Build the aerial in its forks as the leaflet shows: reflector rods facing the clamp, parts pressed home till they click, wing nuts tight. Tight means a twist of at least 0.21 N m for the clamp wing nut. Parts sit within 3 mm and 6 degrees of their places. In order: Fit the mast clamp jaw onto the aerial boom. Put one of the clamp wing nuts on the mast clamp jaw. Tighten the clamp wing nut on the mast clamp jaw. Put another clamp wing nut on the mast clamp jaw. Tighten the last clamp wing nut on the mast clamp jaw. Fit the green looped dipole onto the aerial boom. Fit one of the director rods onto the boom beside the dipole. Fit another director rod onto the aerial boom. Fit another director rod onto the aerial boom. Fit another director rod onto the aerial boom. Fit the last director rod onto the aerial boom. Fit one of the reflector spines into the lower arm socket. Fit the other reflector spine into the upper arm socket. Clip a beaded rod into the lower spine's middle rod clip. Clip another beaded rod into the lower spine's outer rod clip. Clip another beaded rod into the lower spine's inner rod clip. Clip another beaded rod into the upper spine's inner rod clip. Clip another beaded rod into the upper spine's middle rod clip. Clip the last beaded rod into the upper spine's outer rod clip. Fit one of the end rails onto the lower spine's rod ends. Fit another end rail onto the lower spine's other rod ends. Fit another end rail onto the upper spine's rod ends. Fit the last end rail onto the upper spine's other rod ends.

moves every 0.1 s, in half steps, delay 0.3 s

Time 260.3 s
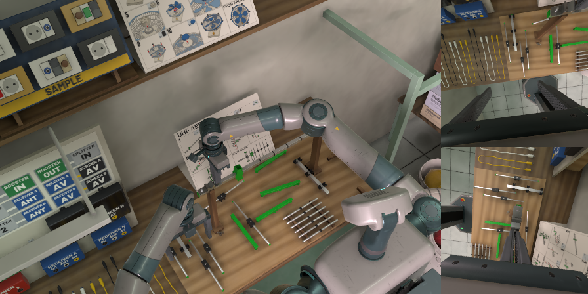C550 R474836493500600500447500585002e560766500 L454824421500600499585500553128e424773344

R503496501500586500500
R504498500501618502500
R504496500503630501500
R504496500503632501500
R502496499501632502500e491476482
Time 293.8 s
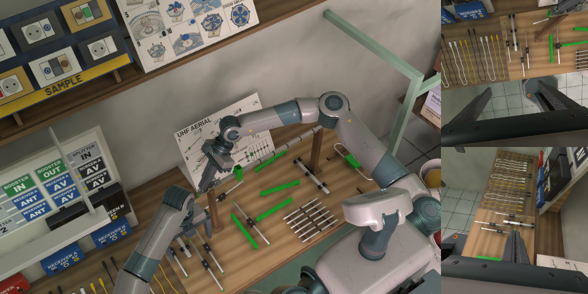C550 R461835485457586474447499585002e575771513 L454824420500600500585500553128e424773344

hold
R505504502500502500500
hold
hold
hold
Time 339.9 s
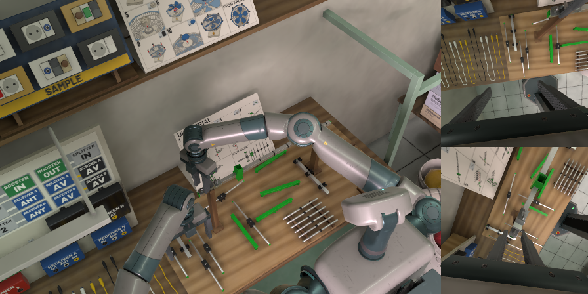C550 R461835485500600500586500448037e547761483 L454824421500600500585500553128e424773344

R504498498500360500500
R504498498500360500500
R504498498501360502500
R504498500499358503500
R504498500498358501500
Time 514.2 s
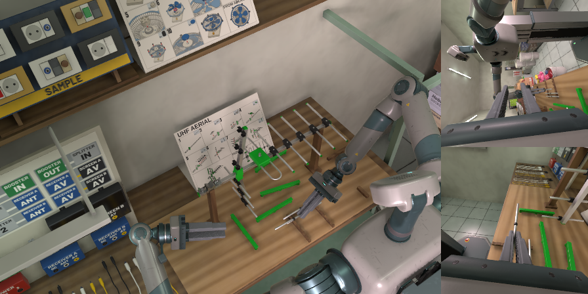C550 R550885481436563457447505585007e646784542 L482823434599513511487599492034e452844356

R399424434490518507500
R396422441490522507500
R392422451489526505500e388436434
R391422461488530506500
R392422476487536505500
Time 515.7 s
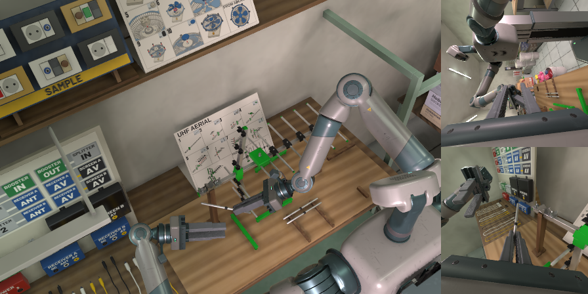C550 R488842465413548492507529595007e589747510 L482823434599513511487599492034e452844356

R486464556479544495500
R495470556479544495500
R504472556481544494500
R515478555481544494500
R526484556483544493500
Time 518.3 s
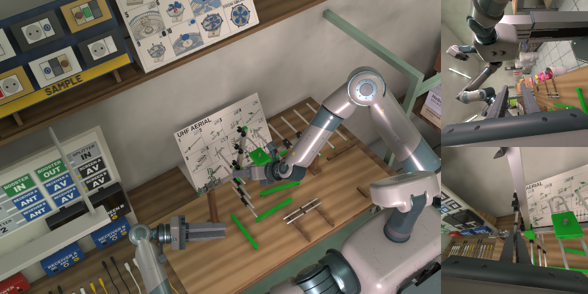C550 R492829495433561542574550546007e590726492 L482823434599513511487599492034e452844356

R521502510
R514500506
hold
hold
hold
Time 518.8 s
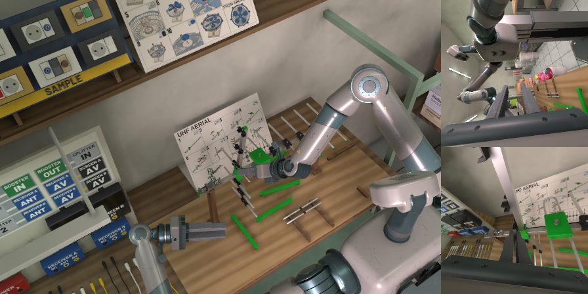C550 R496830497432561542573550546007e593726495 L482823434599513511487599492034e452844356

R508498503
R505498502500500500513
hold
R504498500
hold
R502496495
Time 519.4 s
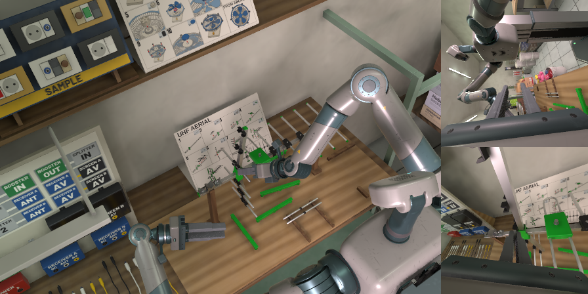C550 R496830497432561542573550546007e593726495 L482823434599513511487599492034e452844356

R510490493
R519482488
R534474483
R544468476500502500500
R556470465499508498500
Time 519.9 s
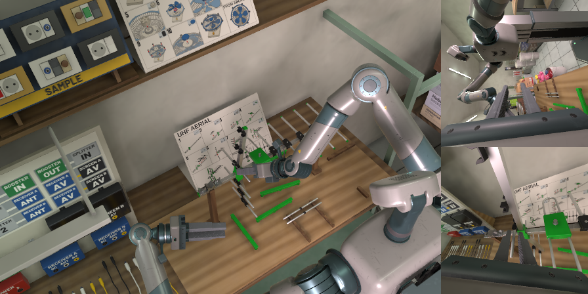C550 R497830497432561542573550546020e594725495 L482823434599513511487599492034e452844356

R563476457497516495500
R571492450495526491500
R573508449492534488500e474464419
R568526457488540486500e463478422
R561540465486544485500e456504457
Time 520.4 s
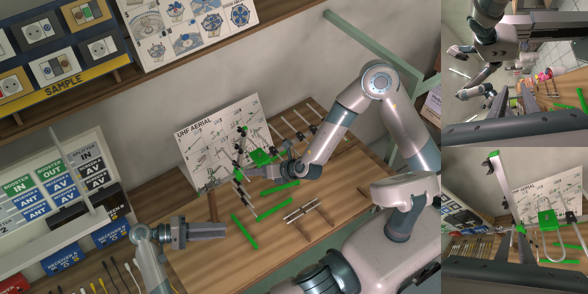C550 R507824491436562545576549541020e598717487 L482823434599513511487599492034e452844356

R554554479485544483500e453532497
R554564488483544484500e453542513
R557570498483544484500
R564572499483544484500e458554532
R574576500484546486500e463564550
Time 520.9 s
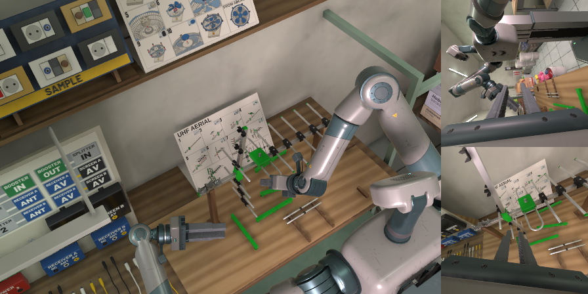C550 R519830483455571554588544516020e592716479 L482823433599513511487599492034e452844356

R586580501484546486500e468566552
R596584503487546488500e468574557
R601588500488546490495e469582558
R598594495491548491500e466604569
R593600493494548492500e462622571
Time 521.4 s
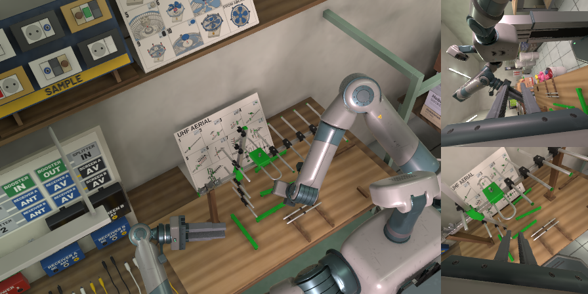C550 R532846483481581555592534481020e584727486 L482823434599513511487599492034e452844356

R579606496496550493500e464646574
R562610502498550492500e468648565
R539614514498548492500e481662568
R518614527497548490500e490646556
R501610542497546490500e503648555
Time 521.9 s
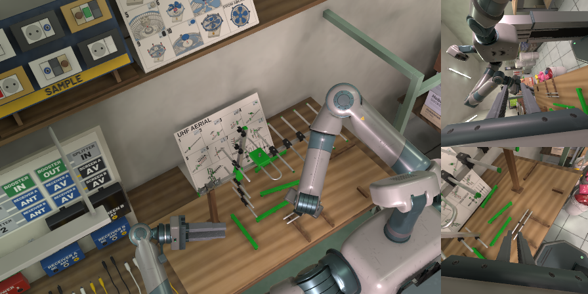C550 R553869482508586551579526445015e576755503 L482823434598514511487599492034e452844356

R490602550497542490500e513636547
R486580547496532493500e516606537
R488554538497520495500
R493526522499510498500
hold
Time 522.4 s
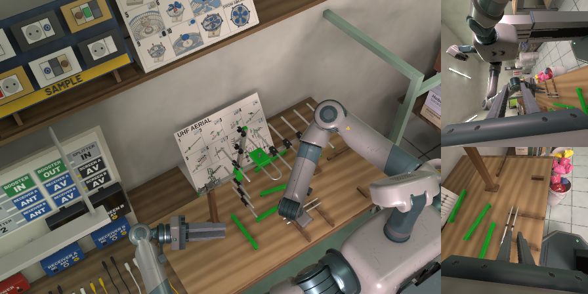C550 R555890489529585544560520422015e575780512 L482823434598514511487599492034e452844356

R501502502
hold
hold
hold
hold
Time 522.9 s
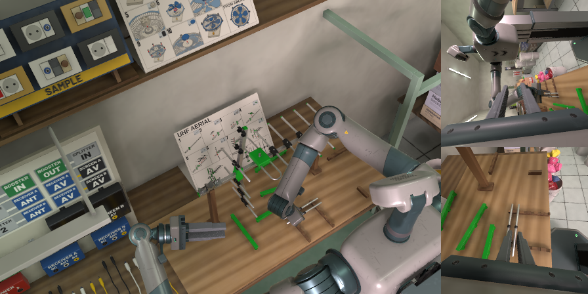C550 R553898493535585540552517417015e577789515 L482823434599513511487599492034e452844356

hold
R500504500
R498512501498500501500
R498522501
R498530501
R500536500
R502538499e501546502 Le500500504
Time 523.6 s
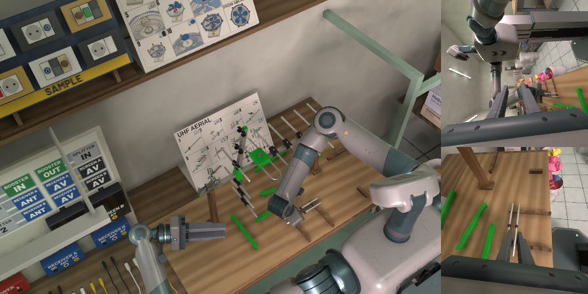C550 R553900494535585539552517417015e577790515 L482823434599513511487599492034e452844356

R502530499e508550507
R502522499e512548510
R502512499e507530505
hold
R502500499
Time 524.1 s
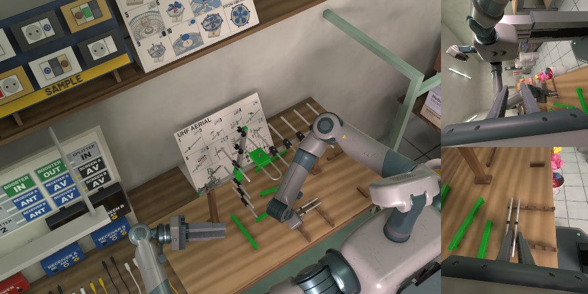C550 R552906494535585539552517416015e577797515 L482823434599513511487599492034e452844356

R502498499500502500485
hold
hold
hold
hold
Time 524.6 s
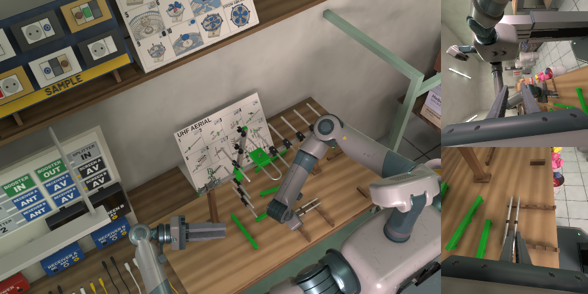C550 R552907494535585539552517416006e578800516 L482823434599513511487599492034e452844356

hold
hold
hold
R503490501
R502480499
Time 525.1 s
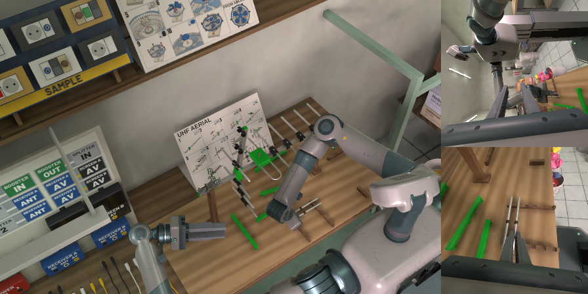C550 R552907494535585539552517416006e578800516 L482823434599513511487599492034e452844356

R498462501501498502500
R493446499501494502500
R478434500500484504500
R460428500500476504500
R441422494499466507500
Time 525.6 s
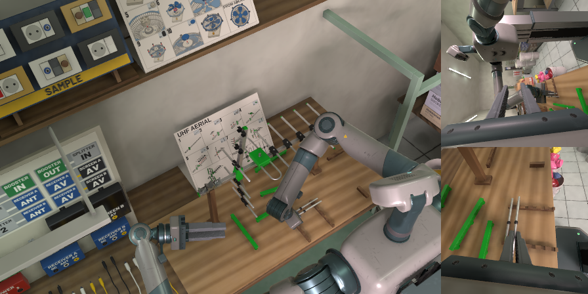C550 R551902494534585539552518417006e578797517 L482823434599513511487599492034e452844356

R427418485500458509500e485428479
R422412470499454512500
R420408458500452513500
R422406443497452513500
R422404434497452513500
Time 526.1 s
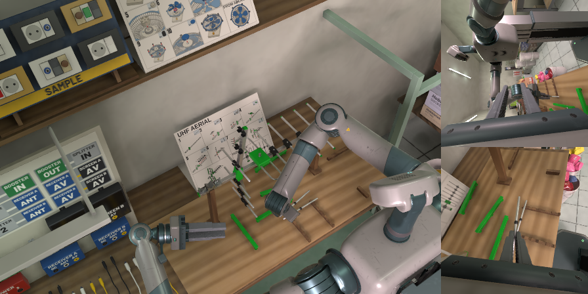C550 R539886492519587546570520432006e576783514 L482823434599513511487599492034e452844356

R423404427497454513500
R423402423496454513500
R423402420496454513500e489440465
R424400422497454515500e495440469
R429398426497454515500
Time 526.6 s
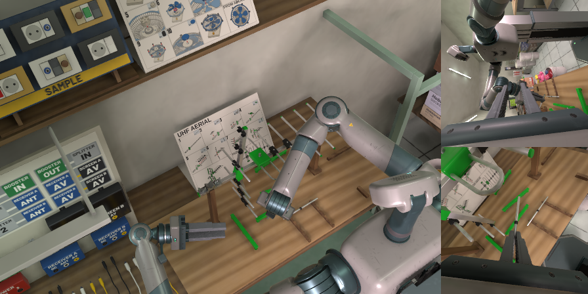C550 R522866478494588546587527459006e573769507 L482823434599513511487599492034e452844356

R433394433497454517500
R437390447499454516500
R445386463499454516500
R454384490502454517500
R465384515502454517500
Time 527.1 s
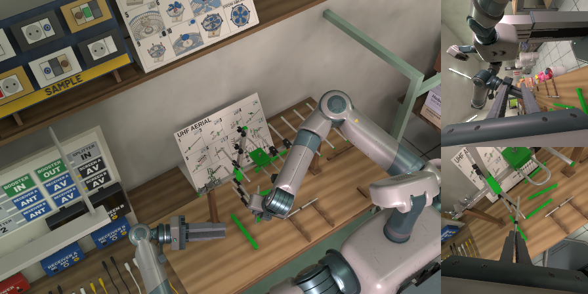C550 R507847465473588539593535486006e573759502 L482823434599513511487599492034e452844356

R474388547505456518500e583468557
R479396573507458514500e594478567
R484410598509462513500e598492569
R487426612511466512500e597508572
R491442619511470512500e593520569
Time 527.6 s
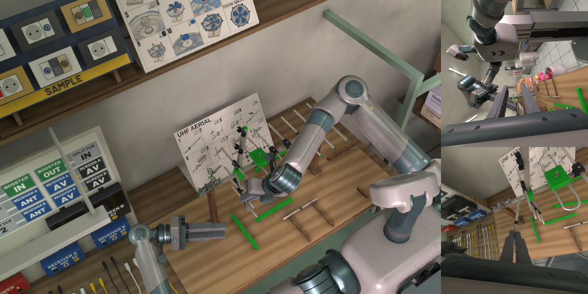C550 R497821468450582527586546521006e588748510 L482823434599513511487599492034e452844356

R494456617510474511500e584526560
R501470596508480507500
R505482567507486505500
R506490535
hold
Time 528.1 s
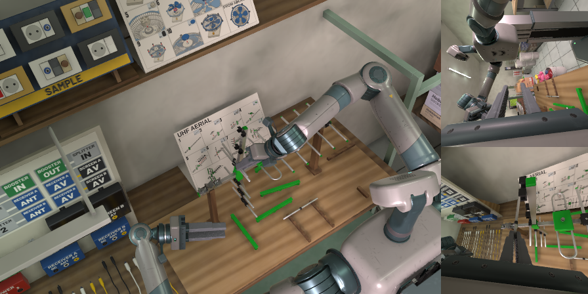C550 R495809492439576520576550542006e608751524 L482823434599513511487599492034e452844356

hold
hold
hold
hold
hold
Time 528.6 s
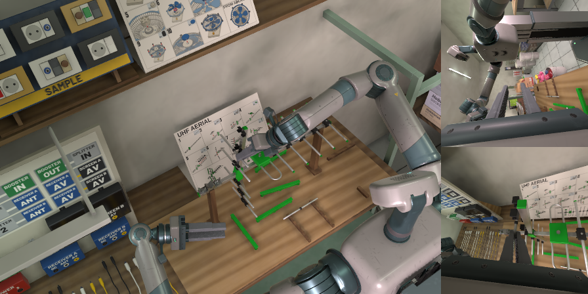C550 R495808496437575520574550546006e611752526 L482823434599513511487599492034e452844356

hold
R510502502501498502500
R517504507
R524504512
R527504513
R523502511
R520502508
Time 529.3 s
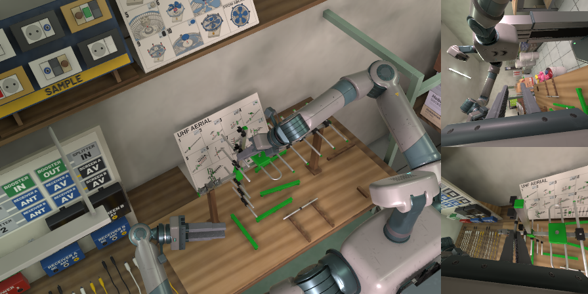C550 R497808497437575520573550546006e613752526 L482823434599513511487599492034e452844356

hold
hold
hold
hold
R507498501
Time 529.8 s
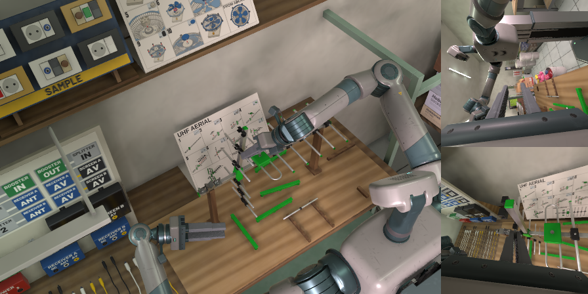C550 R500809499436575519573550547006e617754529 L482823434599513511487599492034e452844356

R504498500500500500500
R503498501
R502498499501500502514
hold
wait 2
R504496498
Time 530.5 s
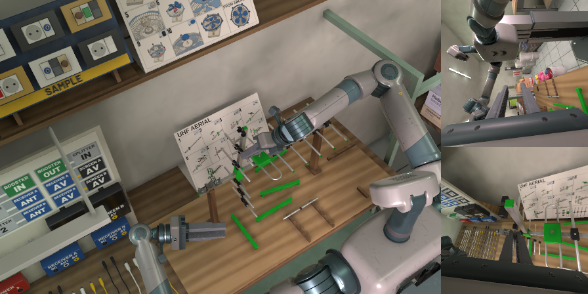C550 R500809499436574519573550547020e617754529 L482823434599513511487599492034e452844356

R512488496
R523478493500498500500
R544470489501494502500
R565472487503488505500
R581488488505478509500
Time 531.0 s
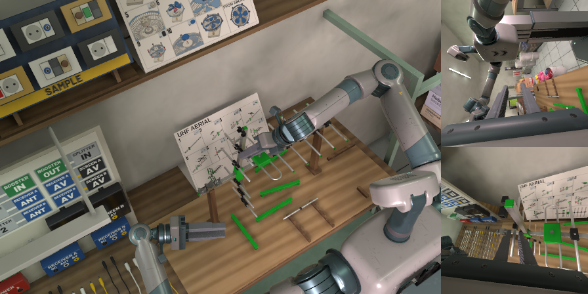C550 R501808498436574519572550547020e618753529 L482823434599513511487599492034e452844356

R590512492505470513500
R587534499501462515500
R582546503497456515500
R581552506495454516500e633592533
R585554504494454514500
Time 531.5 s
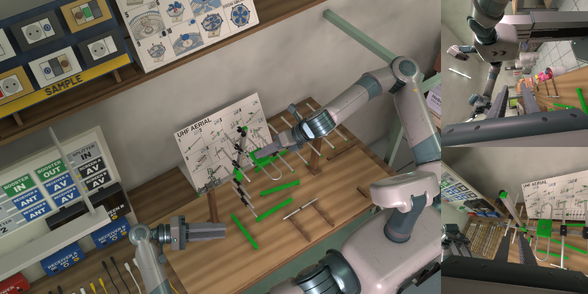C550 R514806496429570512562553558020e631755533 L482823434599513511487599492034e452844356

R593558498493456517500
R602560493495456516500
R605568487497458517500
R605576481500460518500
R595590474505464518500
